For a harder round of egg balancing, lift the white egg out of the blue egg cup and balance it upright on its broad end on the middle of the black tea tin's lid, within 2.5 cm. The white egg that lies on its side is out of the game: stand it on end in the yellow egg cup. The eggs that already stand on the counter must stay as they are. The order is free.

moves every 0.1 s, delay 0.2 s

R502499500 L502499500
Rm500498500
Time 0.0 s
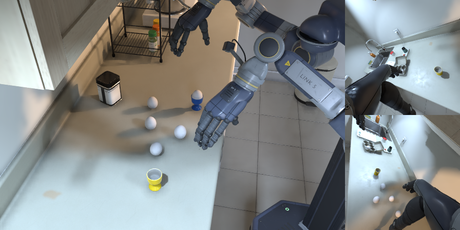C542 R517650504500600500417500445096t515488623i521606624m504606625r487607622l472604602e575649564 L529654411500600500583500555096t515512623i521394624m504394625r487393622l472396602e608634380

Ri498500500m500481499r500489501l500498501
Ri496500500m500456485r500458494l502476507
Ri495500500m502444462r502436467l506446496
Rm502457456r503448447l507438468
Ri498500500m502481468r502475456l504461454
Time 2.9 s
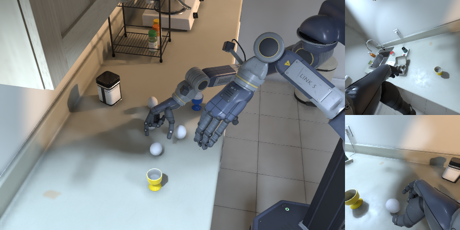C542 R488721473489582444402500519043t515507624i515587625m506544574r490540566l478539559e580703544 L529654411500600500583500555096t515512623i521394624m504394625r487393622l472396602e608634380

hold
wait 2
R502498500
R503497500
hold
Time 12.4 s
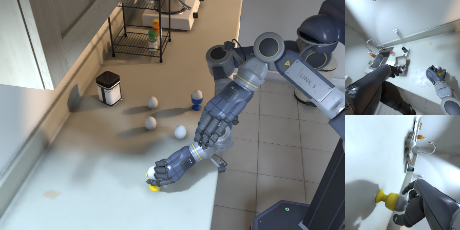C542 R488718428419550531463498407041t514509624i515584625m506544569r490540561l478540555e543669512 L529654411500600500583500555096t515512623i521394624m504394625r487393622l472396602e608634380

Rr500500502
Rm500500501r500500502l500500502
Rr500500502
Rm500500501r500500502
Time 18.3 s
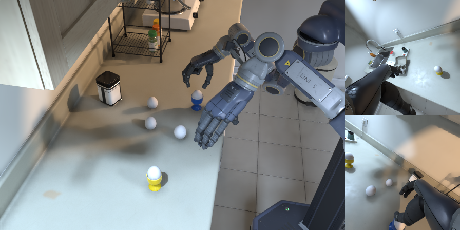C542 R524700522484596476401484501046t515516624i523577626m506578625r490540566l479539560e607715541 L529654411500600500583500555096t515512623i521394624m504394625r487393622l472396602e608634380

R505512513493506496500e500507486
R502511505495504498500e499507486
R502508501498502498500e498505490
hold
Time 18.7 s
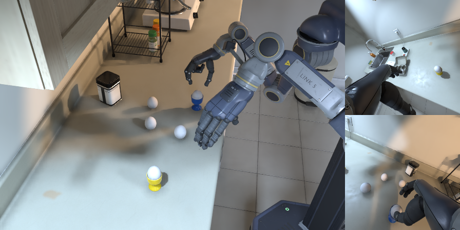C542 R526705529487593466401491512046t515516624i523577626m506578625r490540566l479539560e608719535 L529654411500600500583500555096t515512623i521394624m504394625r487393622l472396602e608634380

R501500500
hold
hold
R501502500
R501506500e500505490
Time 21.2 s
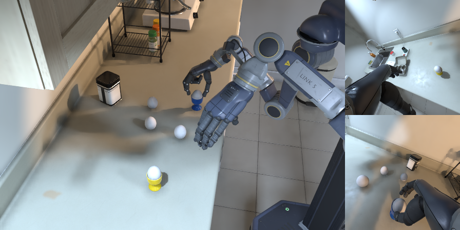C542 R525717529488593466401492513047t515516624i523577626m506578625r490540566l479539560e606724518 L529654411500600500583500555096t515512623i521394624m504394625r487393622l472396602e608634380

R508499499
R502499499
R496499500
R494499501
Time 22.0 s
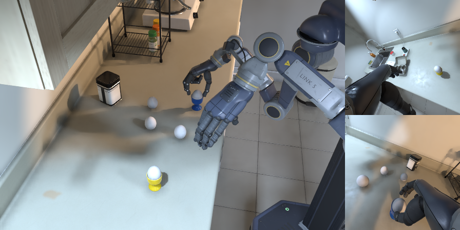C542 R525717529488593466401492513047t515516624i523577626m506578625r490540566l479539560e606725518 L529654411500600500583500555096t515512623i521394624m504394625r487393622l472396602e608634380

R509499499
R503500499
R496500500
R493499501
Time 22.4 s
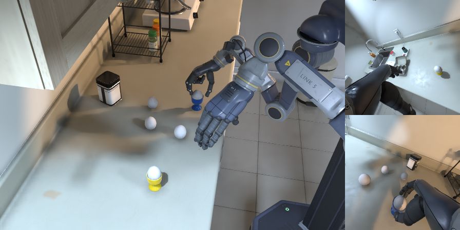C542 R527717529488593466401492513047t515516624i523577626m506578625r490540566l479539560e607725517 L530654411500600500583500555096t515512623i521394624m504394625r487393622l472396602e608634380

R495499501
R501499500
R506499499
R509499499
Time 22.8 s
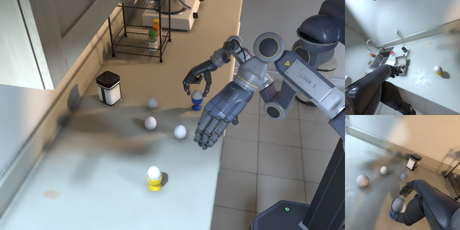C542 R525717529488593466401492513047t515516624i523577626m506578625r490540566l479539560e606725518 L529654411500600500583500555096t515512623i521394624m504394625r487393622l472396602e608634380

R509499499
R503499499
R496499500
R493499501
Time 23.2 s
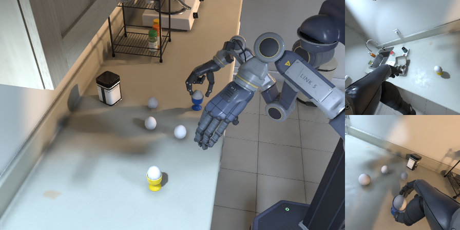C542 R527717529488593466401492513047t515516624i523577626m506578625r490540566l479539560e607725516 L530654411500600500583500555096t515512623i521394624m504394625r487393622l472396602e608634380

R494499501
R500499500
R507499499
R510499498
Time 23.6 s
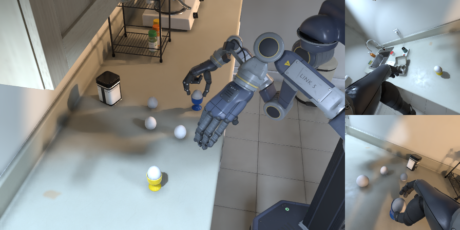C542 R525717529488593466401492513047t515516624i523577626m506578625r490540566l479539560e606725518 L529654411500600500583500555096t515512623i521394624m504394625r487393622l472396602e608634380

R508499498
R502499500
R497500501
R494500501
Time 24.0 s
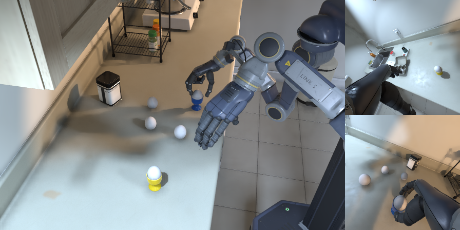C542 R527717529488593466401492513047t515516624i523577626m506578625r490540566l479539560e607725517 L530654411500600500583500555096t515512623i521394624m504394625r487393622l472396602e608634380

R494499500
R500499500
R507499499
R510499499
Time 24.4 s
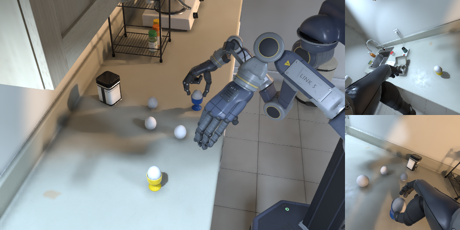C542 R525717529488593466401492513047t515516624i523577626m506578625r490540566l479539560e606725518 L529654411500600500583500555096t515512623i521394624m504394625r487393622l472396602e608634380

R508499499
R502499499
R497499500
R494499501
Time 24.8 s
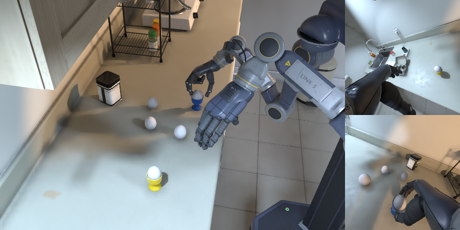C542 R527717529488593466401492513047t515516624i523577626m506578625r490540566l479539560e607725516 L530654411500600500583500555096t515512623i521394624m504394625r487393622l472396602e608634380

R494499501
R500499500
R506499499
R509499499
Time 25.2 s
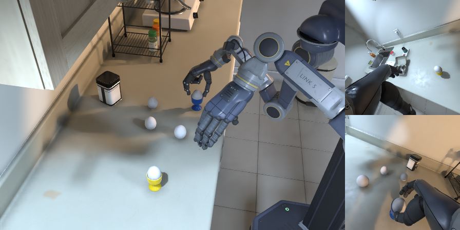C542 R525717529488593466401492513047t515516624i523577626m506578625r490540566l479539560e606725518 L529654411500600500583500555096t515512623i521394624m504394625r487393622l472396602e608634380

R509499499
R503499499
R497499500
R493499501
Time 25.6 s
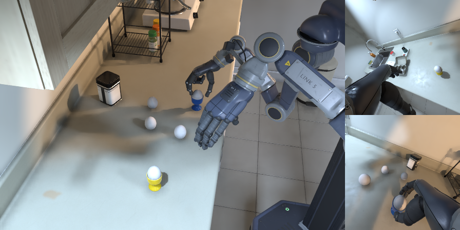C542 R527717529488593466401492513047t515516624i523577626m506578625r490540566l479539560e607725516 L530654411500600500583500555096t515512623i521394624m504394625r487393622l472396602e608634380

R494499501
R500500500
R507499499
R510499499
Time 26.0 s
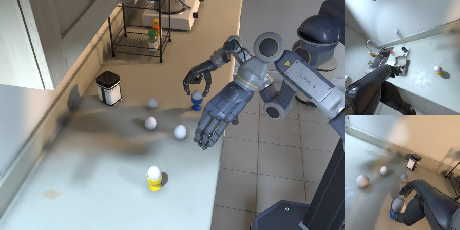C542 R525717529488593466401492513047t515516624i523577626m506578625r490540566l479539560e606725518 L529654411500600500583500555096t515512623i521394624m504394625r487393622l472396602e608634380

R508499499
R502499499
R497499500
hold
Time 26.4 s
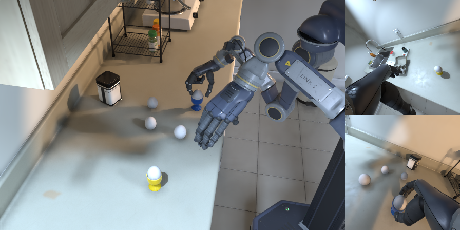C542 R527717529488593466401492513047t515516624i523577626m506578625r490540566l479539560e607725516 L530654411500600500583500555096t515512623i521394624m504394625r487393622l472396602e608634380

R500499500
hold
hold
R504499499
R506499499
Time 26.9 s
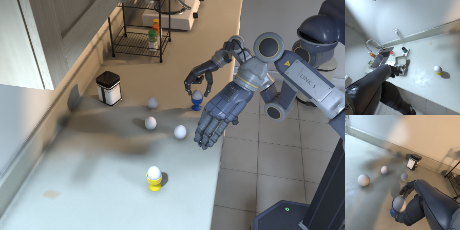C542 R526717529488593466401492513047t515516624i523577626m506578625r490540566l479539560e606725517 L529654411500600500583500555096t515512623i521394624m504394625r487393622l472396602e608634380

R502499500
R497499501
R494500501
R495500500
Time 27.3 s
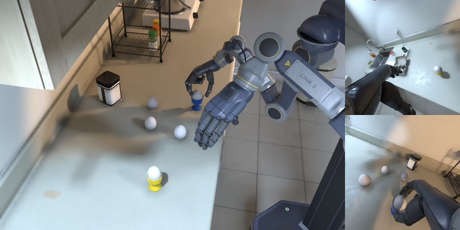C542 R526717529488593466401492513047t515516624i523577626m506578625r490540566l479539560e606725517 L529654411500600500583500555096t515512623i521394624m504394625r487393622l472396602e608634380

R500499499
R506498499
R509499499
R508499499
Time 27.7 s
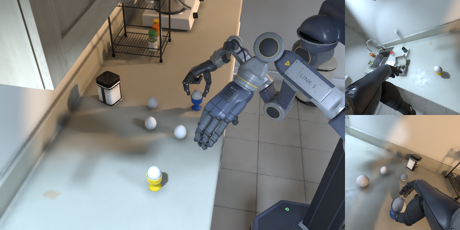C542 R525717529488593466401492513047t515516624i523577626m506578625r490540566l479539560e606725517 L529654411500600500583500555096t515512623i521394624m504394625r487393622l472396602e608634380

R503499500
R497499501
R494499501
R495499500
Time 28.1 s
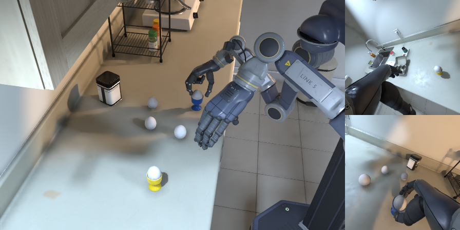C542 R526717529488593466401492513047t515516624i523577626m506578625r490540566l479539560e606725517 L530654411500600500583500555096t515512623i521394624m504394625r487393622l472396602e608634380

R500500499
R506499499
R509499499
R508499499
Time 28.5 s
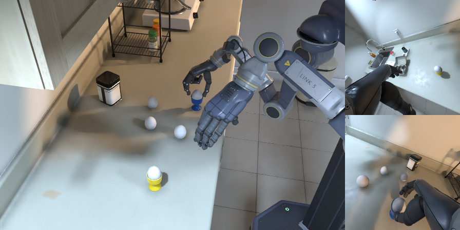C542 R525717529488593466401492513047t515516624i523577626m506578625r490540566l479539560e606725517 L529654411500600500583500555096t515512623i521394624m504394625r487393622l472396602e608634380

R503499500
R497499500
R494499500
R494499501
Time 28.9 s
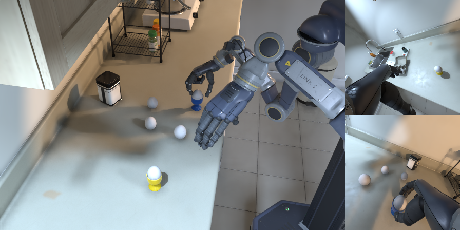C542 R527717529488593466401492513047t515516624i523577626m506578625r490540566l479539560e606725517 L530654411500600500583500555096t515512623i521394624m504394625r487393622l472396602e608634380

R500499500
R506499499
R509499499
R508499499
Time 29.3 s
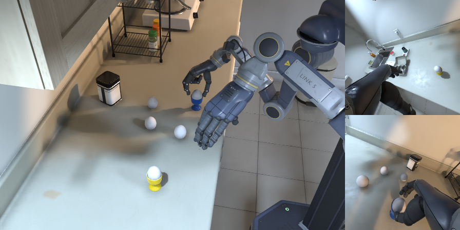C542 R525717529488593466401492513047t515516624i523577626m506578625r490540566l479539560e606725517 L529654411500600500583500555096t515512623i521394624m504394625r487393622l472396602e608634380

R503499499
R497500500
R494500501
R495499501
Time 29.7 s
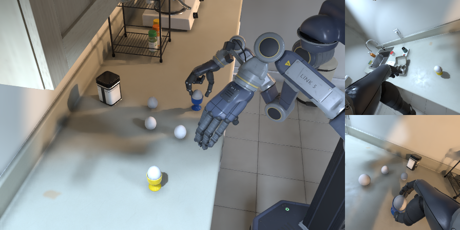C542 R527717529488593466401492513047t515516625i523577626m506578625r490540566l479539560e606725517 L530654411500600500583500555096t515512623i521394624m504394625r487393622l472396602e608634380

R500499500
R506499499
R509499499
R508499499
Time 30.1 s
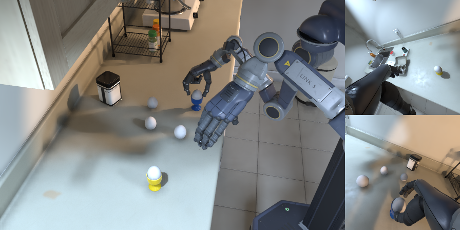C542 R525717529488593466401492513047t515516625i523577626m506578625r490540566l479539560e606725517 L529654411500600500583500555096t515512623i521394624m504394625r487393622l472396602e608634380

R503499499
R497499500
R494499501
R494499501
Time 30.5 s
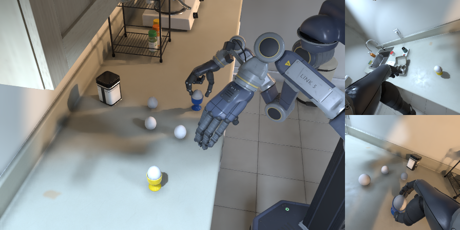C542 R526717529488593466401492513047t515516624i523577626m506578625r490540566l479539560e606725516 L529654411500600500583500555096t515512623i521394624m504394625r487393622l472396602e608634380

R500499500
R506499499
R509499498
R509499499
